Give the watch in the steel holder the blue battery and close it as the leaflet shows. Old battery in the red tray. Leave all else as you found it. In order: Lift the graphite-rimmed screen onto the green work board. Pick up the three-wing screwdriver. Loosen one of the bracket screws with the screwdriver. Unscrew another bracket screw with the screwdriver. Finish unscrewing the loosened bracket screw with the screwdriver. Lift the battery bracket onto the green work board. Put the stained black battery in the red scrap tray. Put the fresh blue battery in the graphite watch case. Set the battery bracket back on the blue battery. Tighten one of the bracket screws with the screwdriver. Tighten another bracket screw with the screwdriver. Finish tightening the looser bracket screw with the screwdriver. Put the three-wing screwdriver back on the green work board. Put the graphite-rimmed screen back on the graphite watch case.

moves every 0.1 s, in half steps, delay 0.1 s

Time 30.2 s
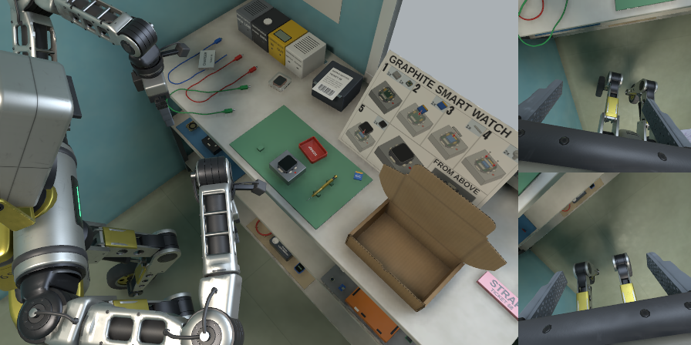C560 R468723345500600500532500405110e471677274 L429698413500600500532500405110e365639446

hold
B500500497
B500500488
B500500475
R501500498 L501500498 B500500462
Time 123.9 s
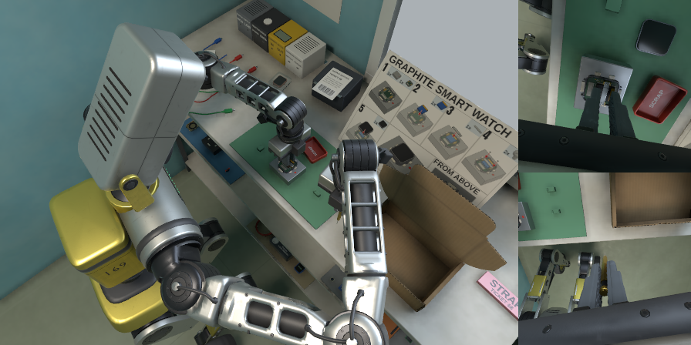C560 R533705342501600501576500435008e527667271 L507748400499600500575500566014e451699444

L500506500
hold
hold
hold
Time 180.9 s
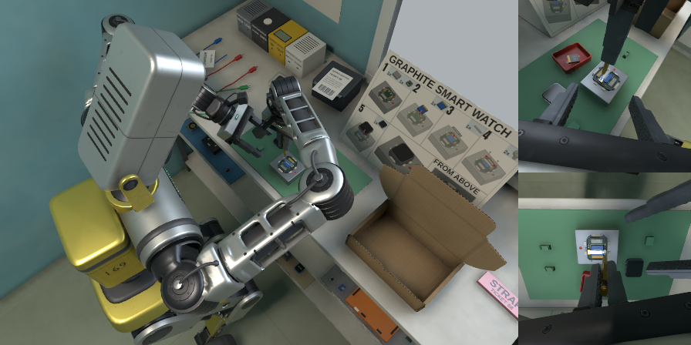C560 R504731402499600500425499566008e521665333 L491735407573561471463500407070e395684465

R498502504498610499500
R498502504498610499500
R500502504498608499500
R501502503500608500500
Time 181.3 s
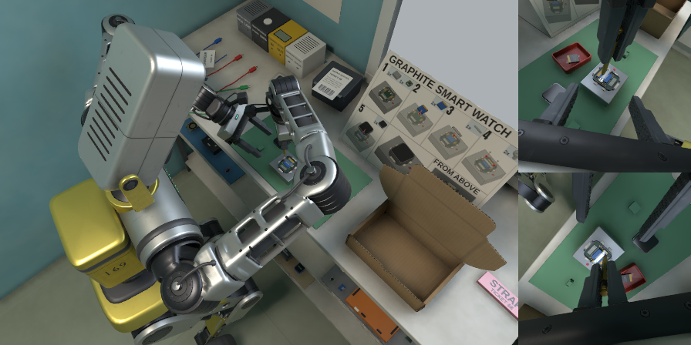C560 R504731403500600500496500600008e518661334 L491735407573561471463500407070e395684465

R501502503500608500500
R501502503500608500500
R500500504498602499500
R501498503498564499500
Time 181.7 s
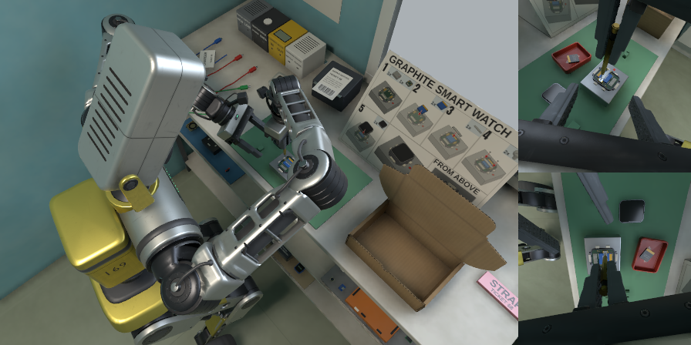C560 R504731404500600500568500573008e516657335 L491735407573561471463500407070e395684465

R500494500500516500500
R498494499500460500500
R498496499500414500500
R498500499500394500500e511516497
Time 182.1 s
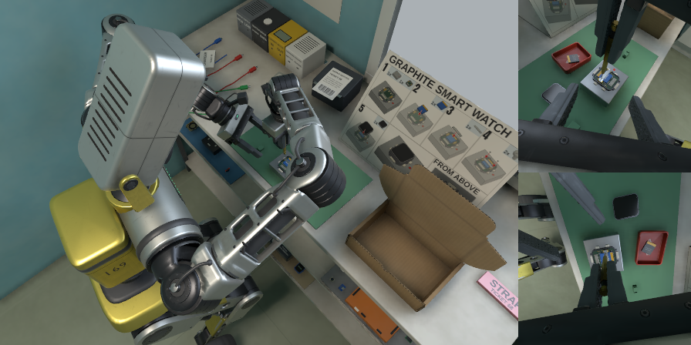C560 R504730404500600500566500575008e515656335 L491735407573561471463500407070e395684465

R499500497500392500500
R499500497500392500500
R502500496502392501500
R503500495502392501500
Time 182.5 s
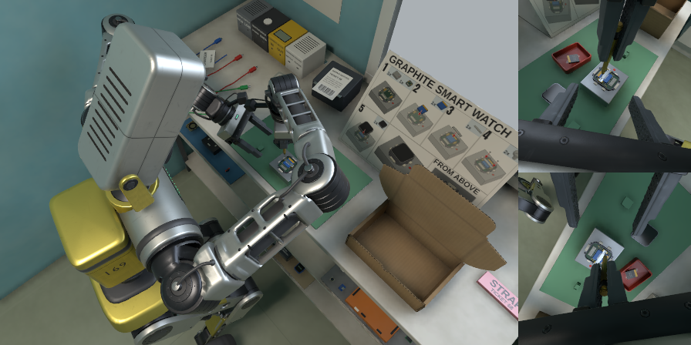C560 R503730403500600500492500600008e518660334 L491735407573561471463500407070e395684465

R502500496500392500500
R501500498500390500500
R503500499500390500500
R504500497500392500500
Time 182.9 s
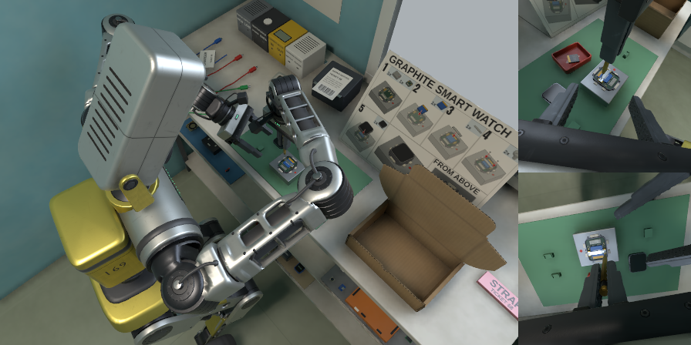C560 R504730403500600500423500564008e520664333 L491735407573561471463500407070e395684465

R503500499500392500500e504508497
R503500499500390500500
R504498502500390500500
R504500502500392500500
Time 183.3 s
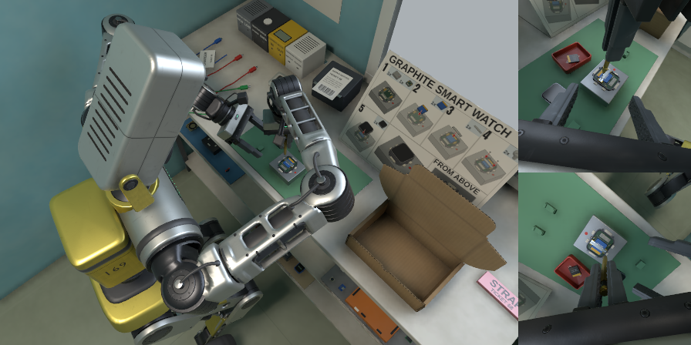C560 R505730402500600500401500488008e521667333 L491735407573561471463500407070e395684465

R502502501500392500500
R504500502500390500500
R502500501500390500500
R501500503500392500500
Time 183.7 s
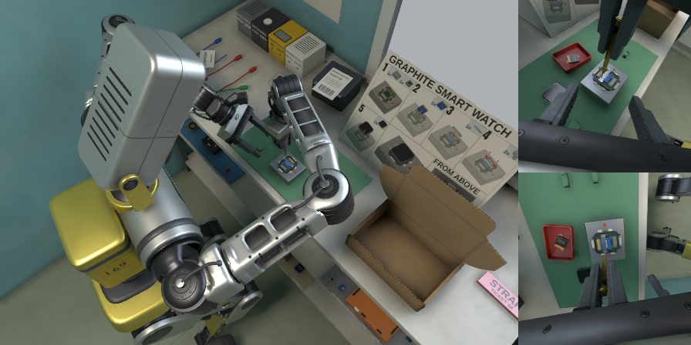C560 R505730403500600500440500420008e522670333 L491735407573561471463500407070e395684465

R501500503500392500500
R500500504500390500500
R500500504500390500500
R498500504500390500500
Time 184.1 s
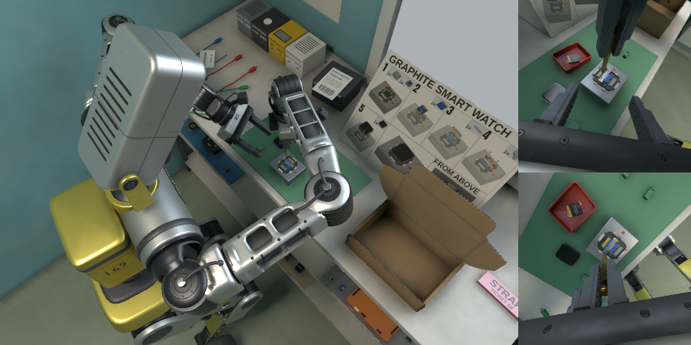C560 R505730403500600500516500401008e523673333 L491735407573561471463500407070e395684465

R499500502500392500500e499500502
R497500501500392500500
R496498503500390500500
R496500503498390499500
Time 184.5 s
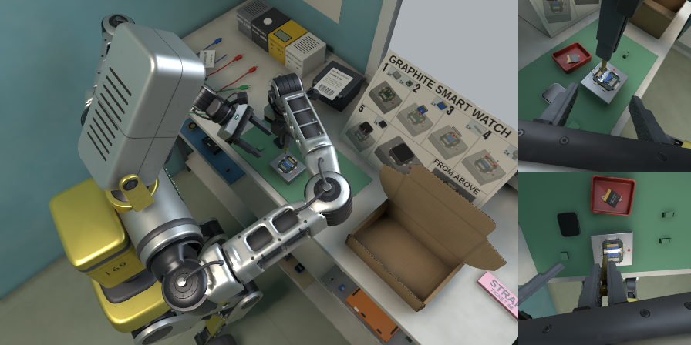C560 R505730404500600500582500443008e522674333 L491735407573561471463500407070e395684465

R497500501500398500500
R497500501500436500500
R500500500500476500500
hold
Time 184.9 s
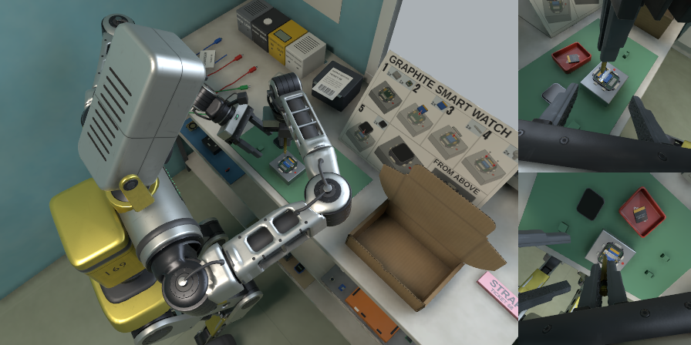C560 R504730404500600500600500498008e522676334 L491735407573561471463500407070e395684465

hold
R501502498
hold
R500506500
R500508500
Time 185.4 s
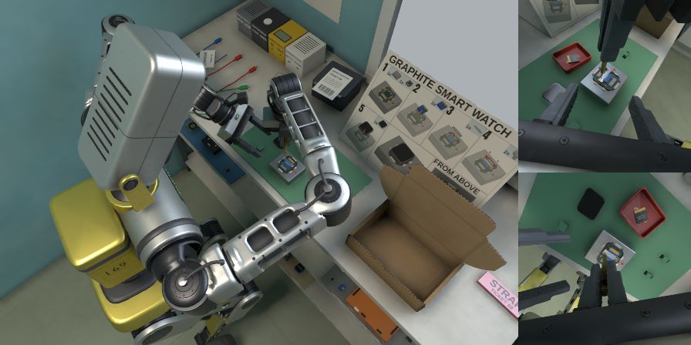C560 R504730404500600500600500498008e522676334 L491735407573561471463500407070e395684465

hold
R500504500
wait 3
R500504500500544500500
R503504499500588500500
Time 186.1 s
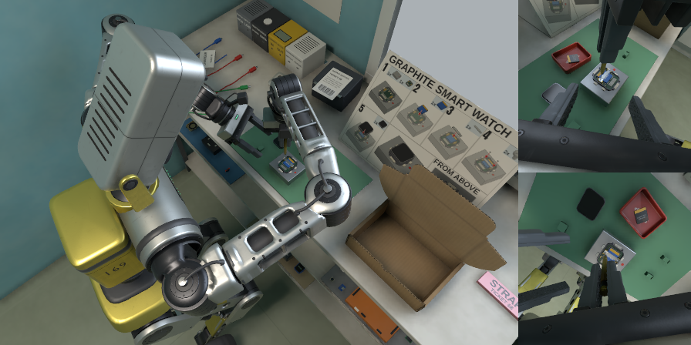C560 R504731404500600500600500498008e522676334 L491735407573561471463500407070e395684465

R503504499500608500500
R503504499500610500500
R501504498500610500500
R501504498500610500500
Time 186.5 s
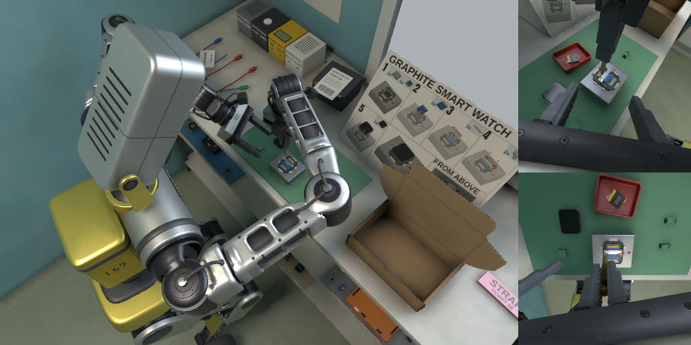C560 R505731404500600500575500434008e522675334 L491735407573561471463500407070e395684465

R501504498500610500500e500490496
R502504496502610501500
R502504496502610501500
R501504498500610500500
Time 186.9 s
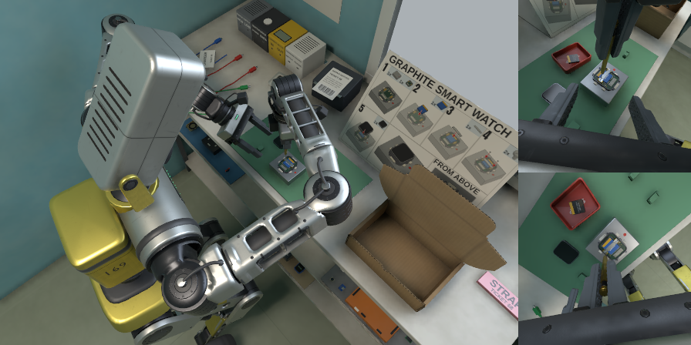C560 R505731403500600500504500400008e522673333 L491735407573561471463500407070e395684465

R499504497500610500500
R499504497500610500500e498482495
R498504499500610500500
R498504499500610500500
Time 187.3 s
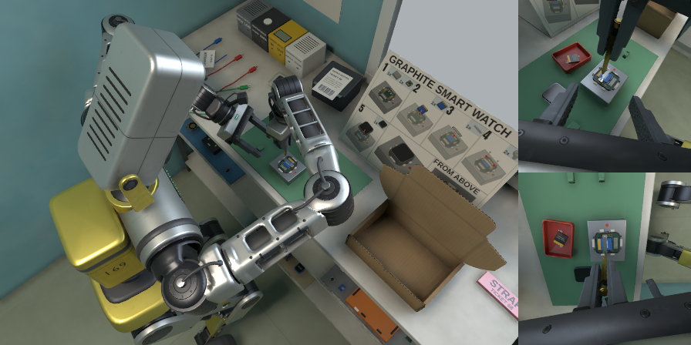C560 R505731403500600500431500428008e522671333 L491735407573561471463500407070e395684465

R496504498501610498500
R498504499500610500500
R498504499500610500500
R497504501498610499500
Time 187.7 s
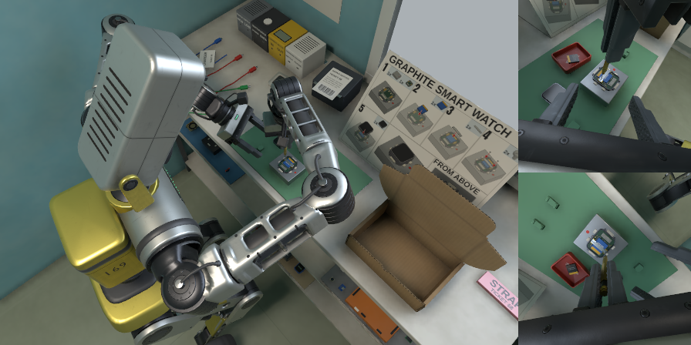C560 R505731402500600500400500499008e522668332 L491735407573561471463500407070e395684465

R496504503498610499500
R498504504498610499500
R499504502500610500500
R497504501501610498500e491480504
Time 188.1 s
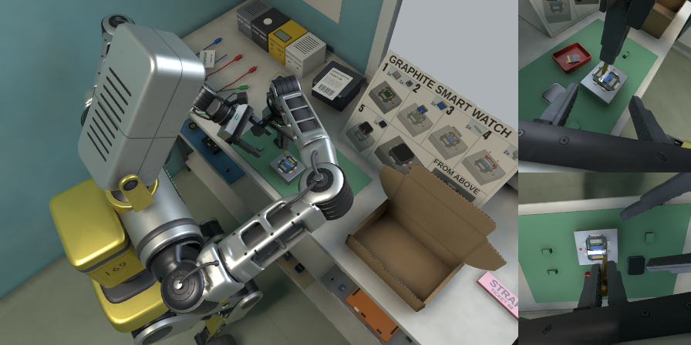C560 R504731403500600500430500571008e520665333 L491735407573561471463500407070e395684465

R499504502500610500500
R498504504498610499500
R498504504498610499500
R501504503500610500500
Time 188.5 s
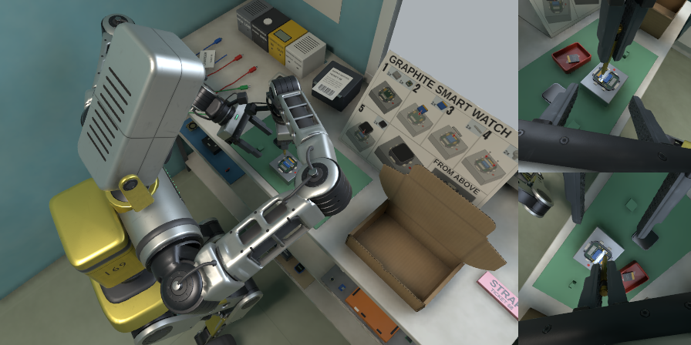C560 R504731403500600500503500600008e519661334 L491735407573561471463500407070e395684465

R501504503500610500500e487478504
R501502503500602500500
R501500503500566500500
R500496500500518500500
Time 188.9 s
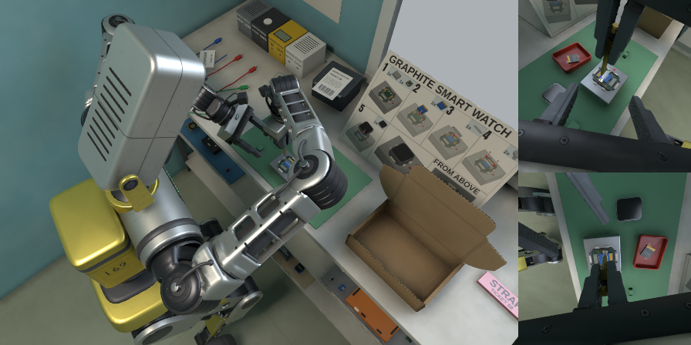C560 R504731404500600500572500569008e516657335 L491735407573561471463500407070e395684465

R498494499500460500500
R498496499500416500500
R499500497500396500500
R500500496500392500500
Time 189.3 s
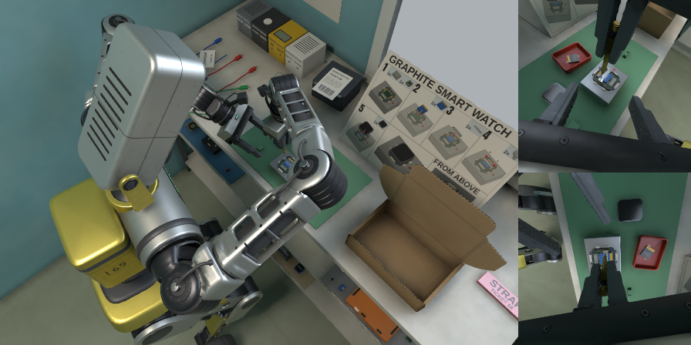C560 R504730404500600500557500582008e516658335 L491735407573561471463500407070e395684465

R499498497500390500500
R501500498500392500500
R504500497500392500500
R502500496500392500500
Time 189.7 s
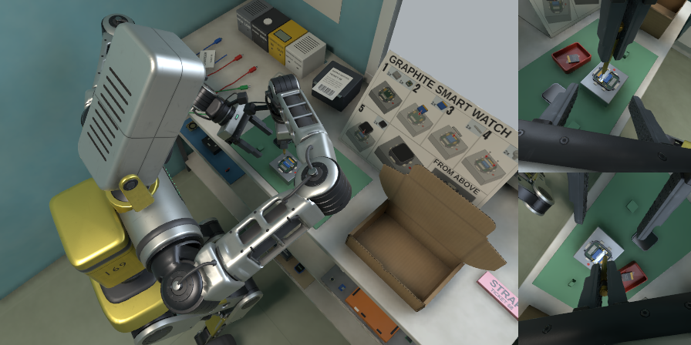C560 R504730403500600500481500598008e519662334 L491735407573561471463500407070e395684465

R501500498500392500500
R501502498500390500500
R503500499500390500500
R503500499500392500500e504508497
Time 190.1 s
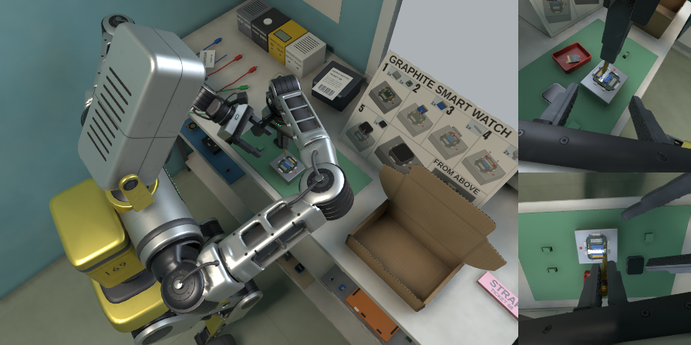C560 R504730402500600500416500554008e521666333 L491735407573561471463500407070e395684465

R504500500500392500500
R504500500500392500500
R504500502500392500500
R502500501500392500500
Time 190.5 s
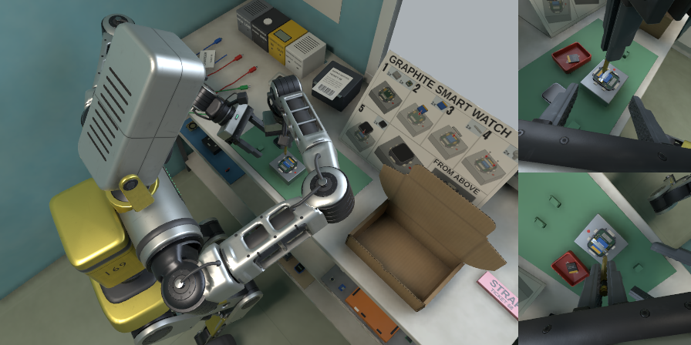C560 R505730402500600500403500477008e522669333 L491735407573561471463500407070e395684465

R502500501500390500500
R501500503500390500500
R503500504500392500500
R500500504500392500500
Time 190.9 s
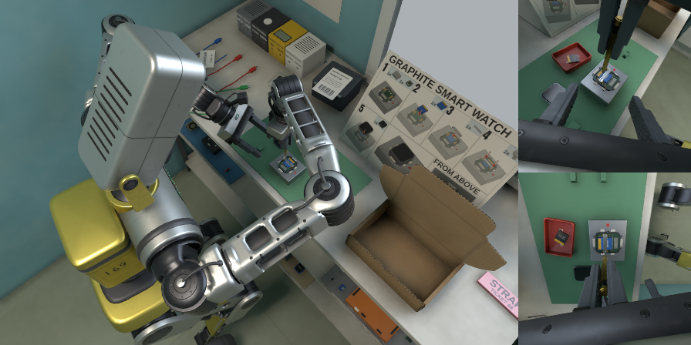C560 R505730403500600500449500414008e523672333 L491735407573561471463500407070e395684465

R500500504500392500500
R498500504500390500500
R499500502500390500500
R499500502500392500500
